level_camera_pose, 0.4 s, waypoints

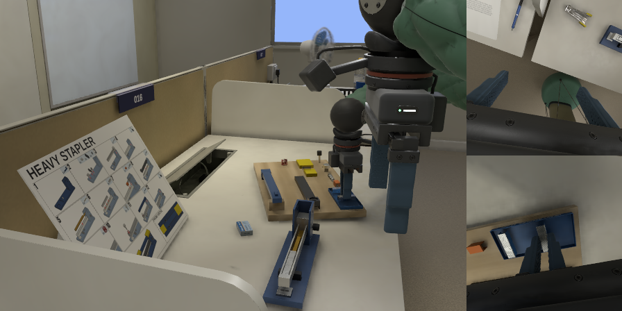R 295 450 1108, 4 100 0, 5 -1 -100, 12. L 165 190 455, 0 100 0, 16 0 99, 110. Camera 500, 0 30 95, 100 0 0
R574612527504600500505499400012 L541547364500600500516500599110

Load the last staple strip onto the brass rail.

R563598509500600503532503405008
